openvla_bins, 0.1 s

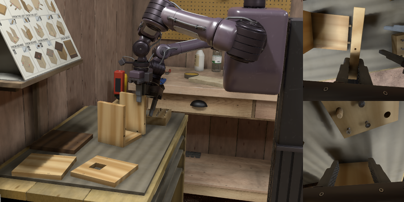R -34 49 1801, -26 94 -20, 87 15 -46, 60. L -44 -10 1683, -3 96 26, 49 -22 84, 16. Base. Camera 595, 2 -97 -26

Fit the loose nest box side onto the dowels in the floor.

128 128 128 128 128 128 139 127 129 127 128 128 128 0 128 128 128
